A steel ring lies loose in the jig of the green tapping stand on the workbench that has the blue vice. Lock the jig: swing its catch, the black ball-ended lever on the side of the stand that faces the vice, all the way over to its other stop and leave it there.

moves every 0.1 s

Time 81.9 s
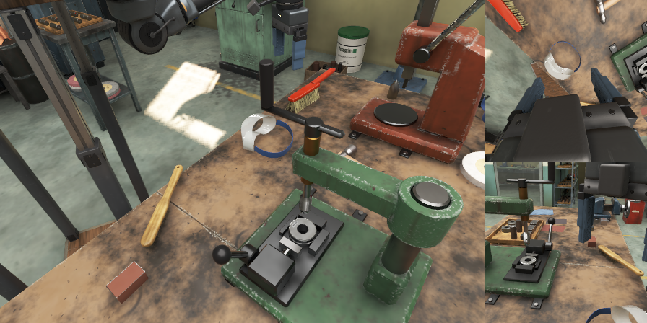C541 R524582439499600500538500407094e504539526

R499499500500500500464
R496499494501502498500
R490500484502505496500
R483502472503508494500
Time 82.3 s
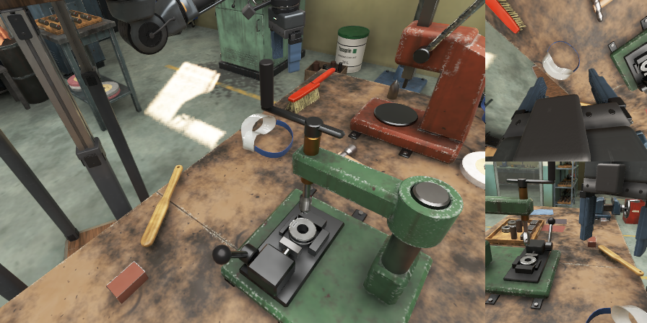C541 R522582436502600501534501406085e505538523

R477503462504511492500
R474504456505513490500
R473504455506514490500
R474504455506514490500
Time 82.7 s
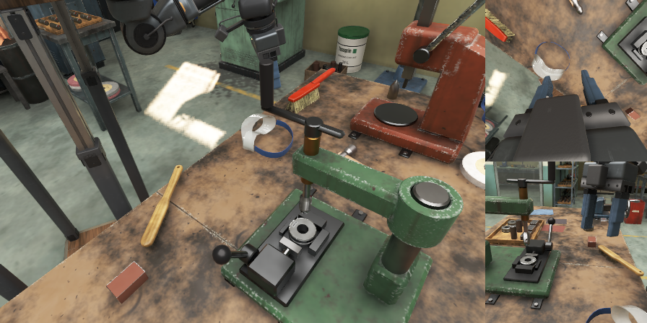C541 R510585416519598508514506401058e512531503

R474505454505513490500
R474505454505513490500
R474504454505514490500
R475504455505514490500
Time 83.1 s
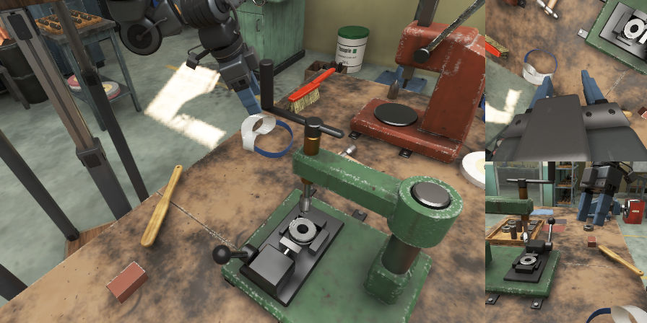C541 R500588395536593511494514401058e513525475

R474504454505514490500
R475505454505513490500
R475505453505513490500
R475505453505514490500
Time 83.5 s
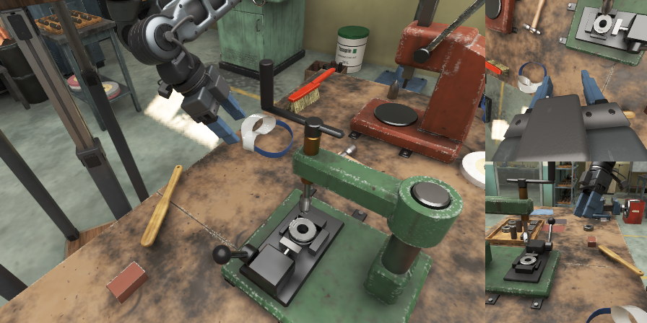C541 R489591374552585510477525406058e508523446

R476505453505514490500
R477506453505513490500
R477507452505514490500
R477507452505514490500
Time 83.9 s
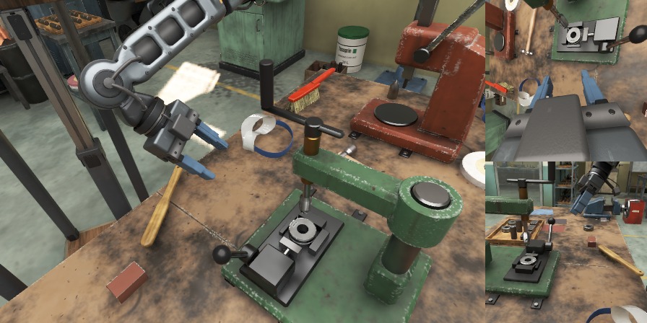C541 R480594352565576504463537415058e496525421

R479508452505514490500
R481509451505514490500
R483511451505514490500
R488513452505513490500
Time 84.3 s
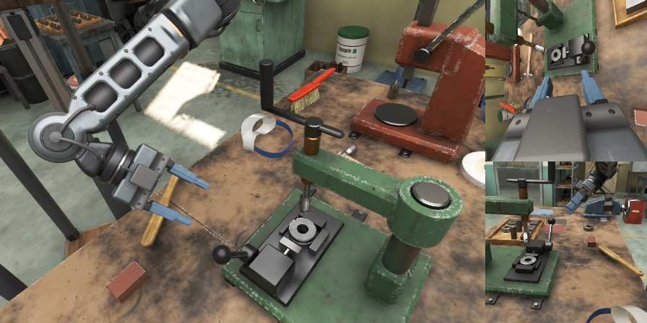C541 R473599330576565496453551428058e482531402

R495516454505513490500
R502516465504511492500
R509513480503508495500
R510508492501505497500
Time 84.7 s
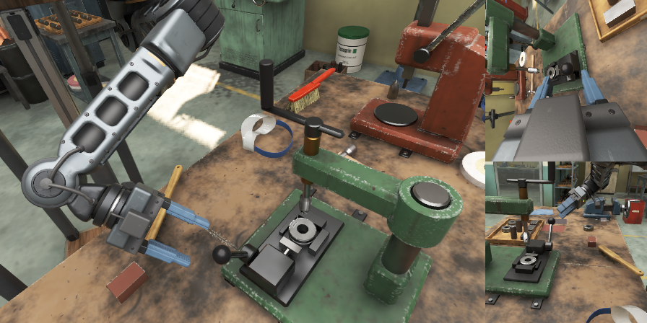C541 R475606317581557489449560438058e473538392

hold
hold
R499498501
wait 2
R498497501
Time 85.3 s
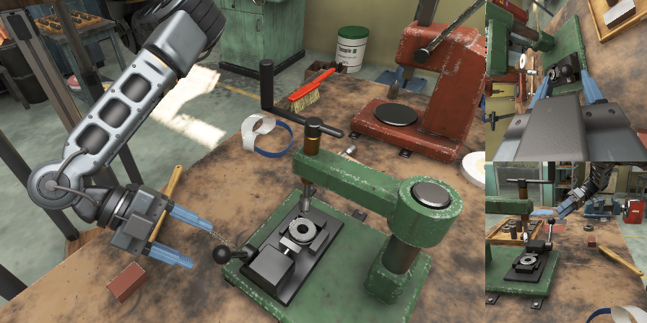C541 R475607317582556488449560438058e474538393

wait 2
R499498501
hold
R501499501
R508505499
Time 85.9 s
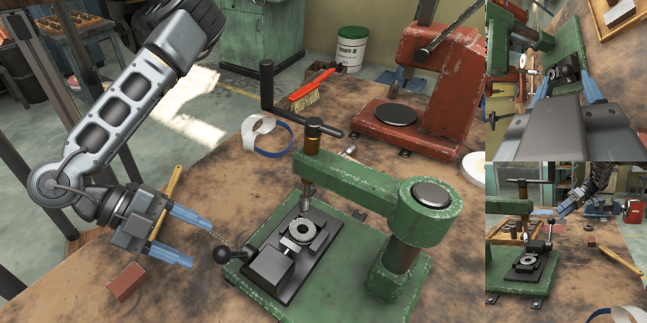C541 R476606317582556488449560438058e474538393

R517512498
R524517498
R525517497500501500488
R520513498
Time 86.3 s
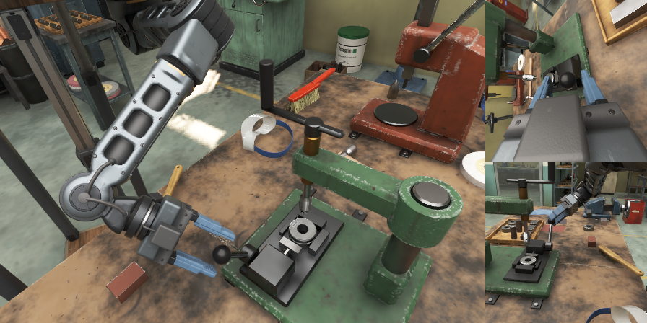C541 R486614316581557487449560439058e478542394

R513508499
R505503499
hold
hold
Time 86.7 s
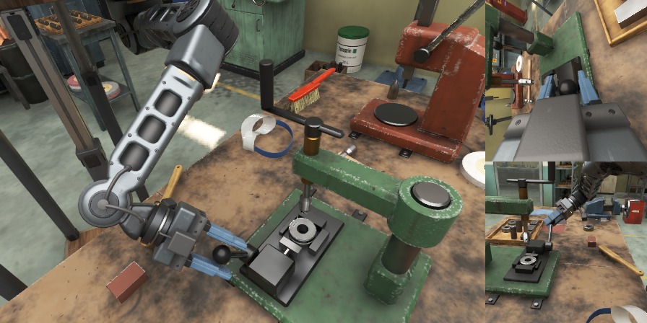C541 R489616315581557487449560439046e479544395

R498498501500500500460
R499498501500500500460
R499498501500500500463
hold
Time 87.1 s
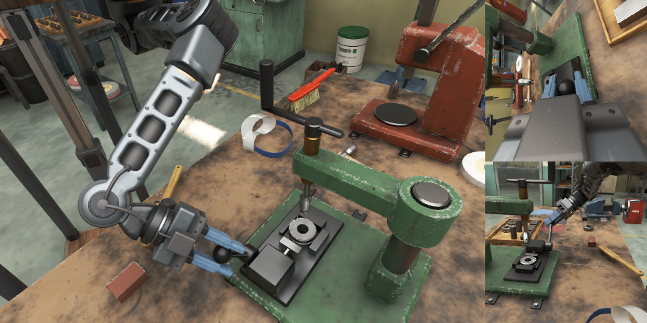C541 R489617315581557487448560439033e479544395

hold
hold
R501496503497500502500
R503494505494500505500
R506492508491500507500e523494520
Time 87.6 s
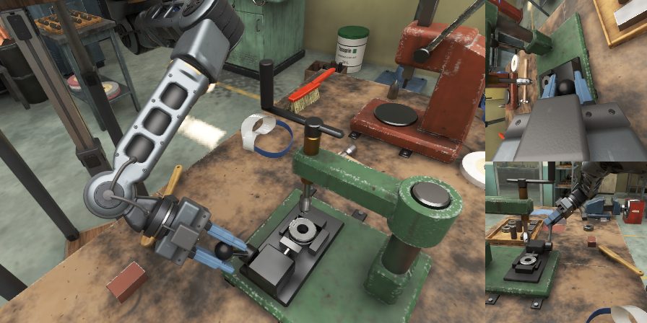C541 R490616316578560483446553435033e482543397

R508491511489500509500
R510491512488500510500
R511492513489500510500
R511493514489500509500
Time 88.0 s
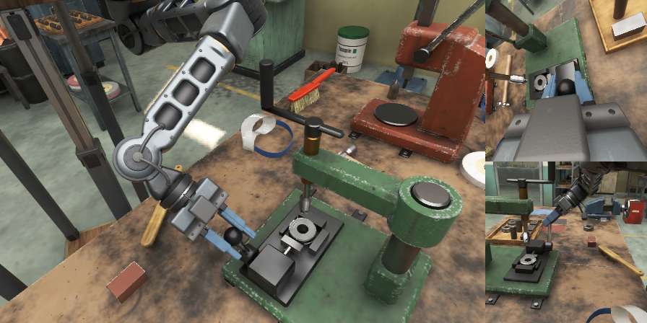C541 R494613321567568470438529427033e494540409

R512494514490500509500
R512496515490500509500
R513497515490500508500
R513498515491499508500
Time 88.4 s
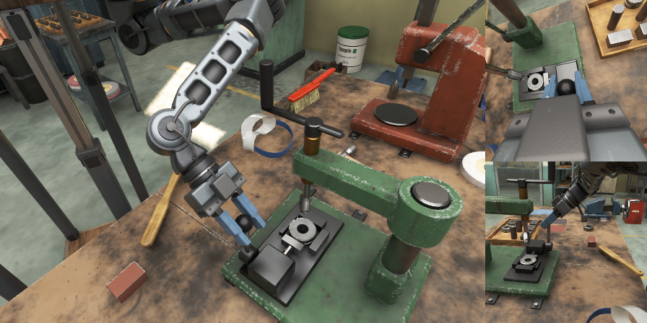C541 R498612325556570457435504424033e505540424

R513500516490499508500
R514502516490499508500
R514503516491499509500
R513505516491499509500
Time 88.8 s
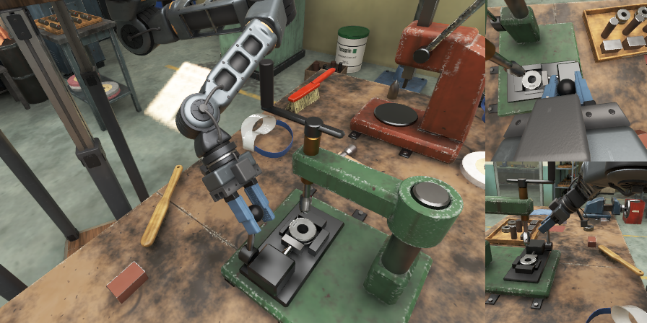C541 R502613331545569444437480425033e513545439

R513506515491499508500
R512506514492499506500
R510505512493499505500
R511506513495499505500
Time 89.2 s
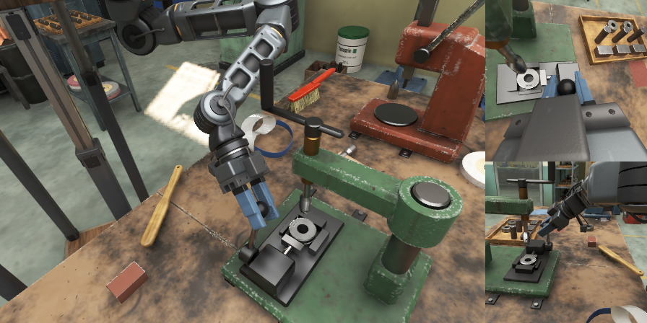C541 R503614332537565434439464430033e518553450

R512506514496499504500
R513506515
hold
hold
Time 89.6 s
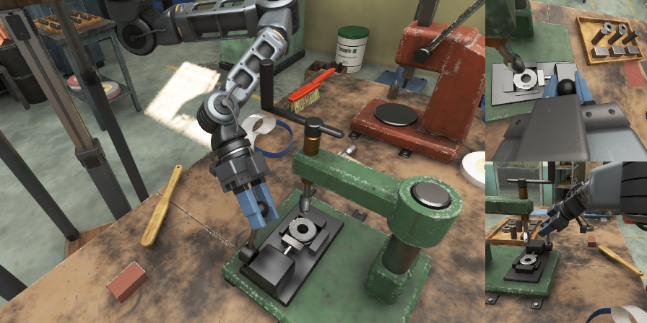C541 R503614332535564432439461431033e519555452

R509504511500497501540
R505501508500497501540
R502499505501498501540
R501497504501498501540
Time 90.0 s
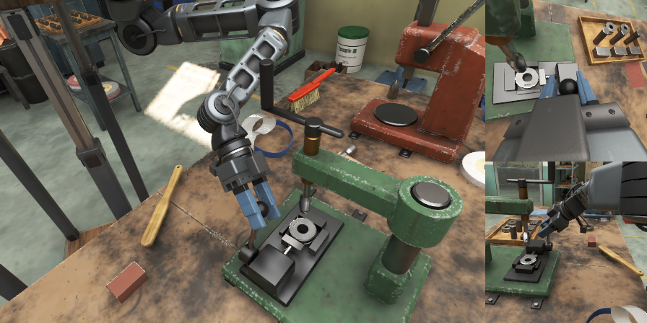C541 R504614333536565433440461430040e519555452

R496492506500499500540
R492488510499500500540
R488481517499500500536
R485474524
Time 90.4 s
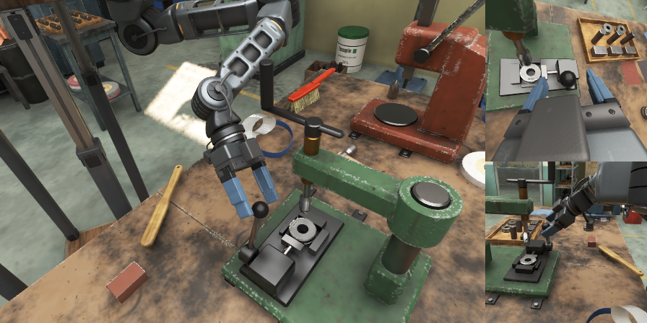C541 R500608339536564433441460430081e519552455

R485472526
R488476525
R492485515
hold
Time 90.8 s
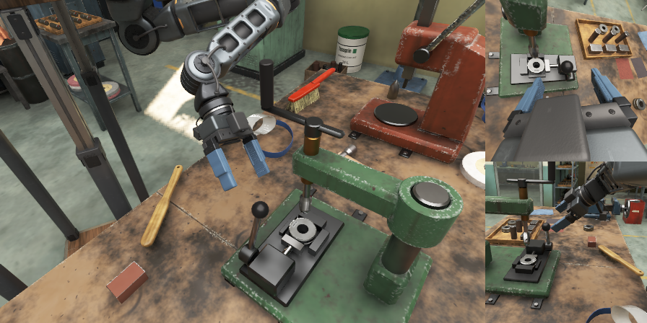C541 R496600347536565433441460430094e519544462

hold
hold
hold
hold
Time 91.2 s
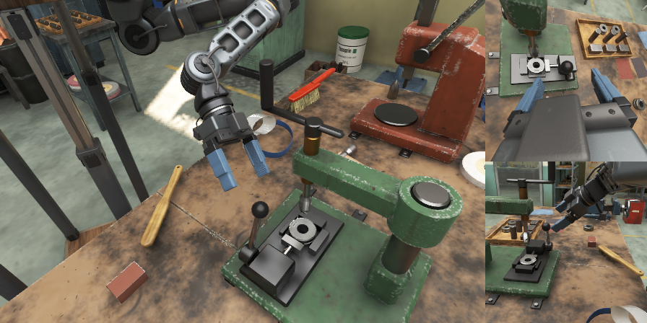C541 R496600347536565433441460430094e519544462

hold
hold
hold
hold
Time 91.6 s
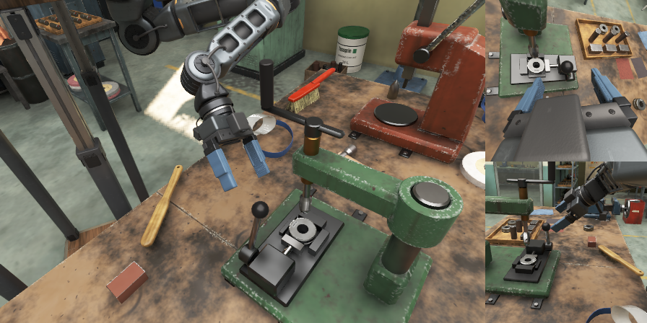C541 R496600347536565433441460430094e519544462

done
